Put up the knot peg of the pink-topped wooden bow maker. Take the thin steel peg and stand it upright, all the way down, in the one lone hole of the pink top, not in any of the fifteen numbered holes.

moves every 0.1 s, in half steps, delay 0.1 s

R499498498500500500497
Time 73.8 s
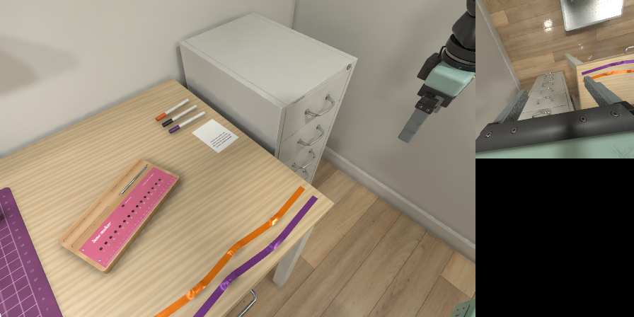C551 R587587344500600500426500433110e576475279

R483500497500502500500
R459502498500506500491
R424504498500510500500
R394506500500516500485
R374508500501518502500
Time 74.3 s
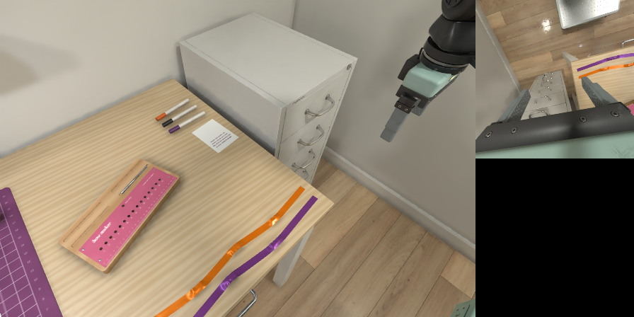C551 R576588344500600500423500437095e573475279

R368508499501518502494
R373508498501518502500
R371508499500518503494
R371510499500520503500
R370510501500520500493
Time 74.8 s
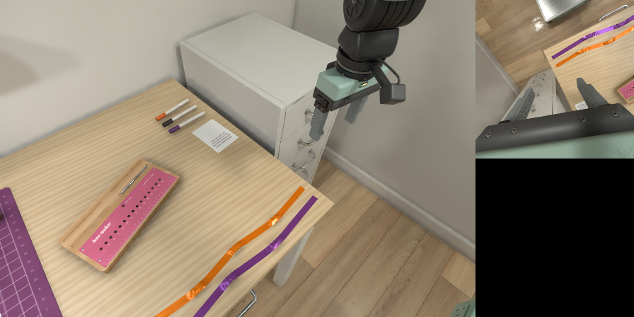C551 R543591345499600500413499451083e561477281

R371510499500518500500
R371510499501518502493
R371510499500520503500
R373510498500520503493
R374512500501522502500
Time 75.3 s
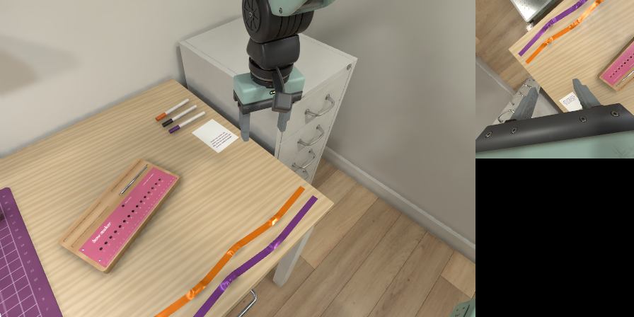C551 R509594345499600500406499467062e544483285

R371512499501522502493
R374514500501522502500
R373514498500522503491
R371516499500524503500
R372518501501526502490
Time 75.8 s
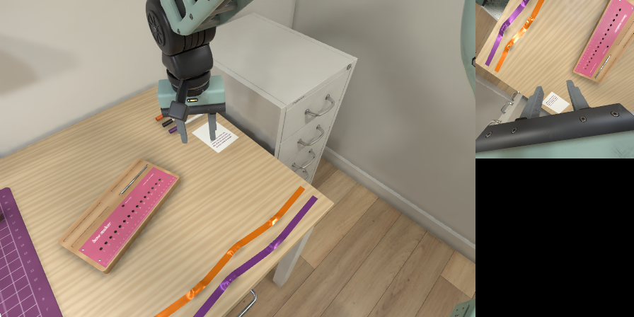C551 R475598345498600500401498487046e525494288

R377520500501526502500
R376522499502528503488
R377526500502532503500
R380532501500536503500
R394536500500538503500
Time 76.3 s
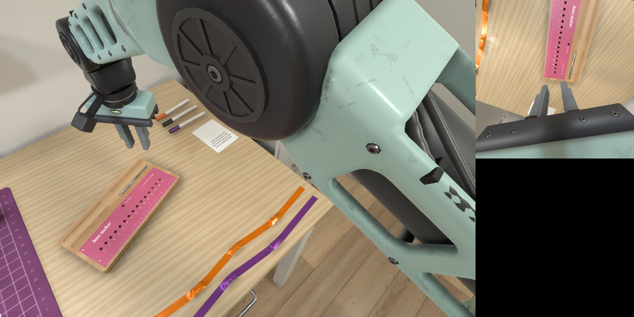C551 R443604345497600501401497513024e506515289

R417540501502538503500
R443536499502534503500
R467530499500526503500
R486520501500518503500
R496512501501510502500
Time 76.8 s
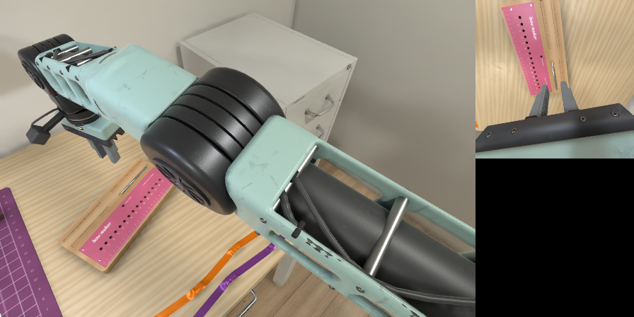C551 R426614345496600502409495541024e495543291

R499504498501506502500
hold
hold
hold
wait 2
R502494499
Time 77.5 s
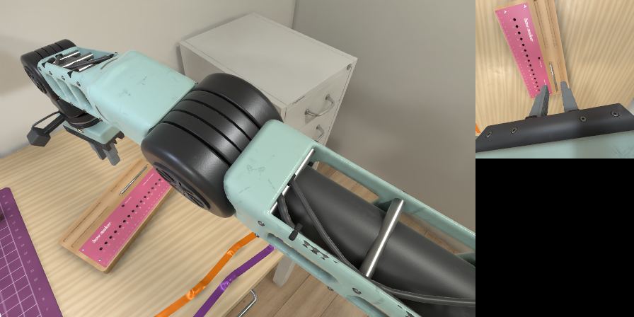C551 R426615345495600503411495545024e495544291

hold
hold
hold
R500500497
R500508497e500510500
R500522497e500526500
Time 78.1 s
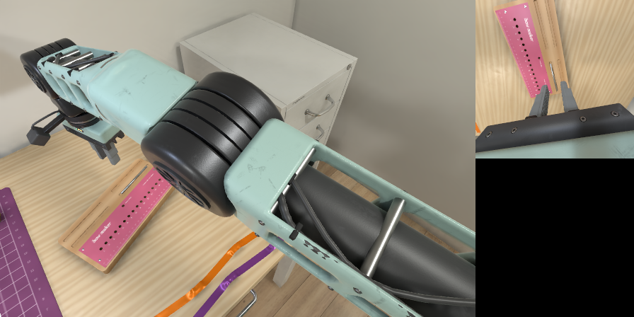C551 R426615345495600503411494545024e495544291

R502538499e501542502
R502548499e500550500
R502556499e498554501
R500552497e498552501
R502542499e500546500
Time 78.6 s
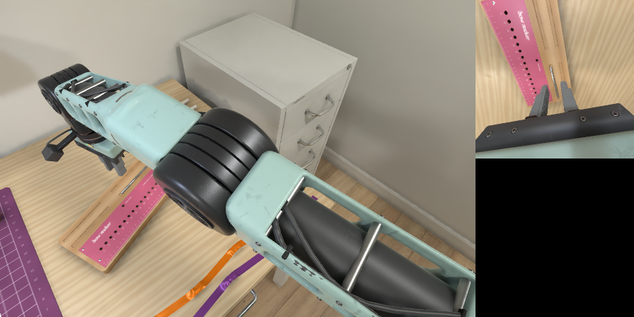C551 R426627345495600502411495544024e495554292

R502542499e500546500
R500542497e500546500
R500530497e500540500
R502512499
hold
